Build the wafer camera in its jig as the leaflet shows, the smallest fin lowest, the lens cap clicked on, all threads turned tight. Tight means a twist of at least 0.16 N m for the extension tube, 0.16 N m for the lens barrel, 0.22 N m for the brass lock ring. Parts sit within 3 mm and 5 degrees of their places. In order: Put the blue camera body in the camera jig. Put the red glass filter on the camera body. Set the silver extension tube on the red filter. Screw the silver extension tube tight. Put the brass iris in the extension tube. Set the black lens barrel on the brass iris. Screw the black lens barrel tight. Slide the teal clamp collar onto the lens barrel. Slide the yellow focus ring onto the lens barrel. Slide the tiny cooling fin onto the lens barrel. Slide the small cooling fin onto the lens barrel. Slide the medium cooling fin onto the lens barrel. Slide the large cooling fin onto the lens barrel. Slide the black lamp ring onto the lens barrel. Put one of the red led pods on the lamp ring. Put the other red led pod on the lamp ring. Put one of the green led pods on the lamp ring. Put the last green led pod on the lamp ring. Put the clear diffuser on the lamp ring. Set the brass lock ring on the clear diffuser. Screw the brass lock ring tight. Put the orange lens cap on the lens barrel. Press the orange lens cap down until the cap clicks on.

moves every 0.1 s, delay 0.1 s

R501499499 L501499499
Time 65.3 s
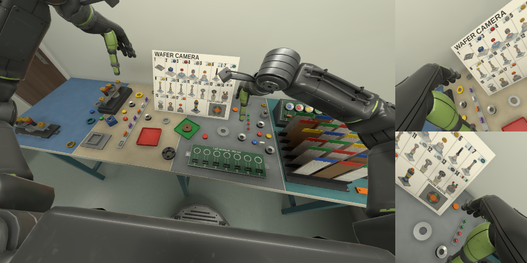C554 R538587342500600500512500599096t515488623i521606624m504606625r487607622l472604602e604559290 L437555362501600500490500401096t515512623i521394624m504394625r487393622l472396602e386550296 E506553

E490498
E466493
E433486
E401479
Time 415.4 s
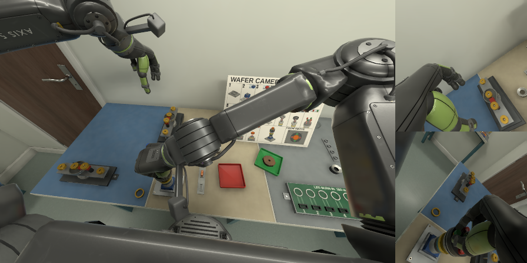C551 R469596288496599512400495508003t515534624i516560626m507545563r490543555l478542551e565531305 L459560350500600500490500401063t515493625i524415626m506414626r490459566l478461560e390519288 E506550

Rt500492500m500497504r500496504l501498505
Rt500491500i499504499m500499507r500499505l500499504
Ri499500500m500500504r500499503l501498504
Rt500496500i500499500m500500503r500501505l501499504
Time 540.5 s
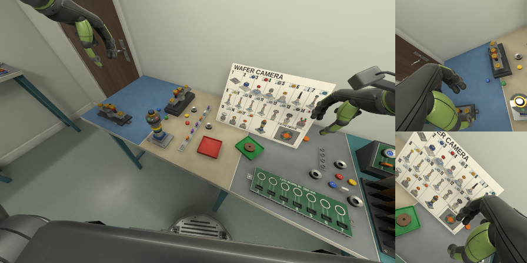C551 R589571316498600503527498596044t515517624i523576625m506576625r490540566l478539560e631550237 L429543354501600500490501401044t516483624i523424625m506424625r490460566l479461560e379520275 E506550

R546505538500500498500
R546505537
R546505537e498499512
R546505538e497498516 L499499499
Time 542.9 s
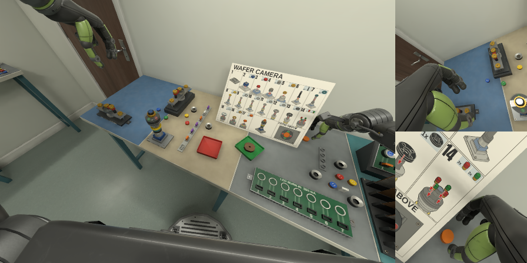C551 R635624348501600502529497596044t515517624i523576625m506577625r490540566l479539560e629562249 L429543354500600500490500401044t516483624i523424625m506424625r490460566l479461560e379520275 E506550

hold
R499500500
R500508499
R500517499
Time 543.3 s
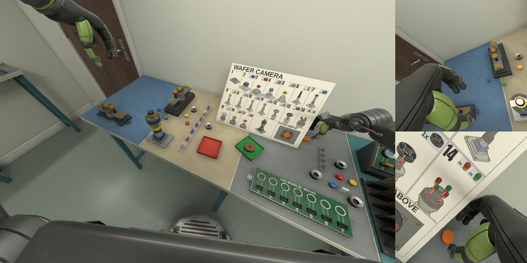C551 R635624348501600502529498596044t515517624i523576625m506577625r490540566l479539560e629562249 L429543354500600500490500401044t516483624i523424625m506424625r490460566l479461560e379520274 E506550

R499519499
R499517499
R499513499
R499510499
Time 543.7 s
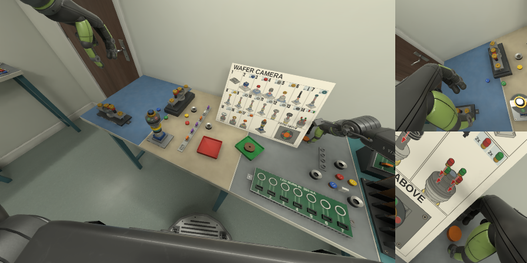C551 R635633348501600502529498596044t515517624i523576625m506577625r490540566l479539560e628564251 L429543354500600500490500401044t516483624i523424625m506424625r490460566l479461560e379520274 E506550

R500506499
R500503499500501500500
R500502499
hold
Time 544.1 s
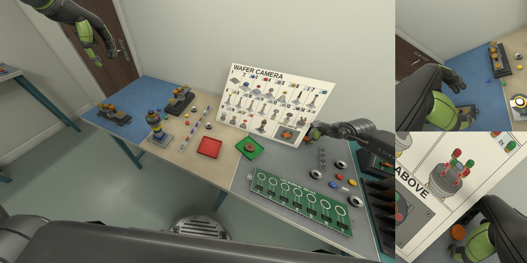C551 R636635348501600502529498596045t515517624i523576625m506577625r490540566l479539560e628565251 L429543354500600500490500401044t516483624i523424625m506424625r490460566l479461560e379520274 E506550

hold
R500500499t500505500i500495500m500495500
R500499499
Ri500495500m500495500
Rt500505500i500495500m500495500
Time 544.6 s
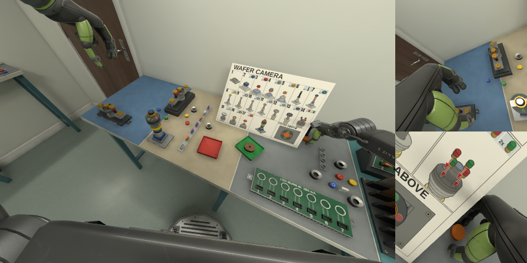C551 R636635348501600502529498596039t515519624i523572625m506572625r490540566l479539560e628565251 L429543354500600500490500401044t516483624i523424625m506424625r490460566l479461560e379520274 E506550

Rt500505500i500495500m500495500
R499499499i500495500m500495500
Rt500505500i500495500m500495500
Rt500505500i500495500m500495500
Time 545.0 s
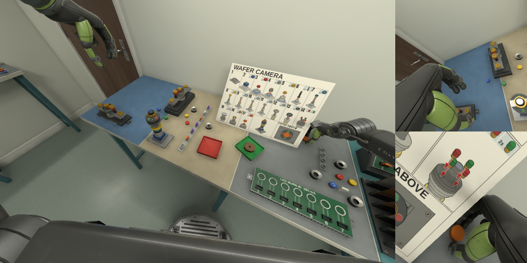C551 R635635348501600502529498596030t515522625i523567625m506567625r490540566l479539560e628565251 L429543354500600500490500401044t516483624i523424625m506424625r490460566l479461560e379520274 E506550

Rt500506500i500495500m500495500
Rt500502500i500497500m500498500
Rt501508498i500498499m500498499r500500499
Rt501513497i499496498m500496498r500500497l500500498
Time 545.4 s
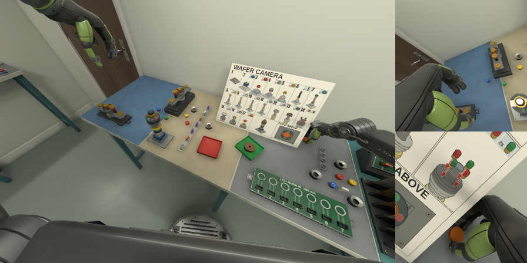C551 R635635348501600502529498596025t515523625i524563626m506563626r490540566l479539560e628565251 L429543354500600500490500401044t516483624i523424625m506424625r490460566l479461560e379520274 E506550

R500498499t502518495i499494497m500494497
R500488499t501516496i499493498r500500497l501500497
R501478498i499492498m500493497r500500497
R509476493r500500497l501501497
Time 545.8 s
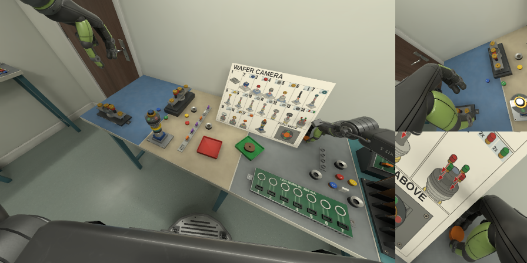C551 R636630348501600502529498596023t515525624i524563625m506563625r490540562l479539556e628564250 L429543354500600500490500401044t516483624i523424625m506424625r490460566l479461560e379520274 E506550

R516479487r500500497
R515477476
R511475470501500500500m499492497r500501497l500500498
R516483478507503497500
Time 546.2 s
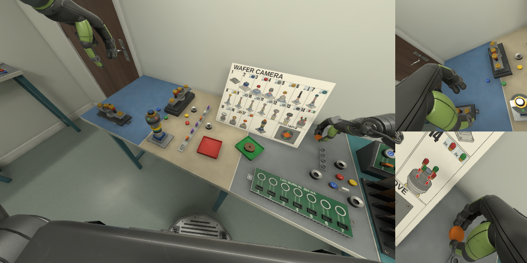C551 R642621339501600503529497596023t515525624i524563625m506563625r490540559l479540554e630559240 L429543353500600500490500401044t516483624i523424625m506424625r490460566l479461560e379520274 E506550

R519492490511504495500
R500487495508500497500r500501498l500501498
R476477494503496499500
R456475491500493500500
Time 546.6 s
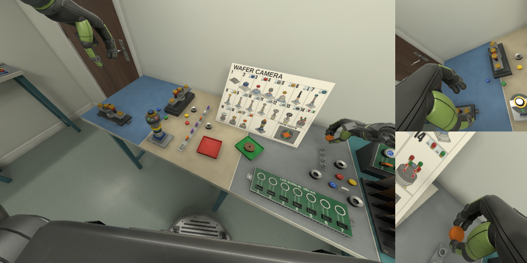C551 R644616337506599514530485594023t515525624i524563625m506563625r490541557l479541552e631558234 L429543354500600500490500401044t516483624i523424625m506424625r490460566l479461560e379520275 E506550

R446480487499491500500r499501499l500501499 L498499498500500500500
R442483486499490500500
R443485486498489500500
R444485487498489500500
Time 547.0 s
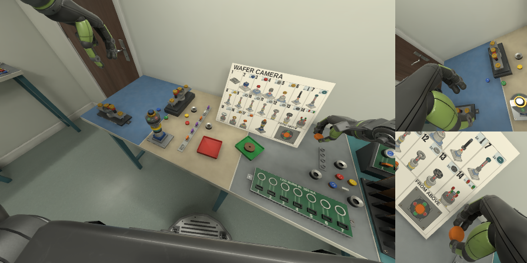C551 R621608332505599513518486597023t515525624i524563625m506563625r490542556l478542551e631555228 L429543354500600500490500401044t516483624i523424625m506424625r490460566l479461560e379520275 E506550

R443485488499490501500
R443485488499490501500
R443486487498490500500
R443485486498490500500
